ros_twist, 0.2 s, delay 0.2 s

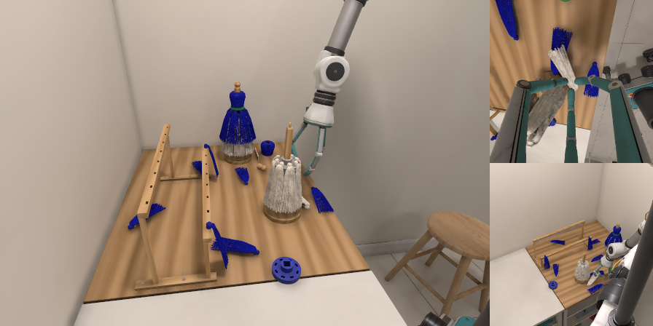R 242 -576 89, 26 5 -96, -50 86 -10, 15, tips 0 -14 199, 12 7 198, -12 7 198. Base. Camera 825 -127 518, -54 -68 -49, -79 62 1

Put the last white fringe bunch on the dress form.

twist: {linear: {x: 0.005, y: 0.015, z: 0.001}, angular: {x: -0.15, y: -0.03, z: 0.07}}
gripper: {position: 0.018}
thumb: {thumb_x: 0.000, thumb_y: 0.000, thumb_z: 0.000}
index: {index_x: 0.000, index_y: 0.000, index_z: 0.000}
middle: {middle_x: 0.000, middle_y: 0.000, middle_z: 0.000}
cmd_vel: {linear: {x: 0.000, y: 0.000}, angular: {z: 0.00}}
